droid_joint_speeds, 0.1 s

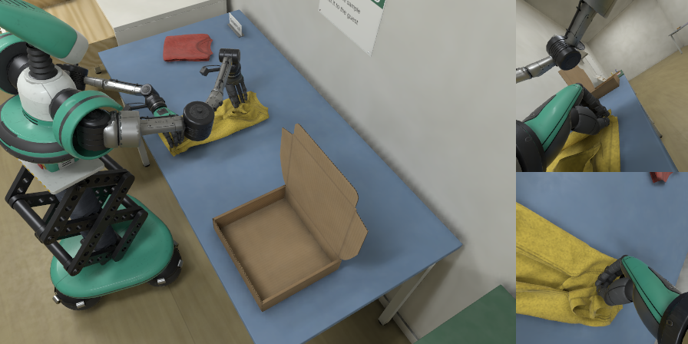R joints 86 35 -76 69 72 -85 -30, 605 -241 37, -17 -54 -82, 46 70 -55, 0, tips 15 46 122, 21 54 125, 4 55 125, -13 52 122, -28 54 110. L joints 48 19 -70 100 110 -40 -67, 304 -207 34, -22 -65 -73, 17 71 -69, 0, tips 14 -36 125, 21 -49 125, 4 -50 125, -13 -49 122, -28 -51 110. Torso joints 200. Base. Camera -246 -1097 1194, 46 40 -80, 67 -74 1

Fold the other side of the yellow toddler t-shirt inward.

[0.00, 0.00, 0.00, 0.00, 0.00, 0.00, 0.00, 0.74, 0.000, -0.038, 0.001, 0.000, 0.000, 0.000, -0.001, 0.011, -0.001, 0.010, -0.017, -0.008, 0.004, 0.041, -0.004, 0.01, 0.02, 0.00, 0.03, -0.01, 0.01, 0.03, 0.73, -0.005, 0.040, -0.002, -0.008, -0.034, -0.009, -0.002, -0.064, 0.004, 0.010, -0.038, -0.001, 0.004, -0.049, -0.008, 0.000, 0.000, 0.000, 0.00]
